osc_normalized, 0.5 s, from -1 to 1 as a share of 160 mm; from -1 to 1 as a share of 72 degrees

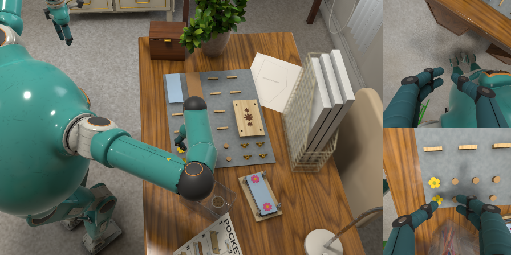R 359 -350 87, 1 -1 -100, 79 -62 1, 33, tips 0 -26 146, 12 25 147, -12 25 146. L 253 149 321, 0 1 -100, -26 -97 0, 14, tips 0 16 146, 12 -14 147, -12 -14 147. Base. Camera -173 -789 1271, 42 35 -84, 70 -71 5

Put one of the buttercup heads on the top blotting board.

[-0.033, 0.261, -0.148, -0.002, 0.003, 0.120, 0.47, 0.000, 0.000, 0.000, 0.000, 0.000, 0.000, 0.000, 0.000, 0.000, 0.000, 0.000, 0.000, 0.000, 0.000, 0.000, 0.77, 0.000, 0.000, 0.000, 0.000, 0.000, 0.000, 0.000, 0.000, 0.000, 0.000, 0.000, 0.000]
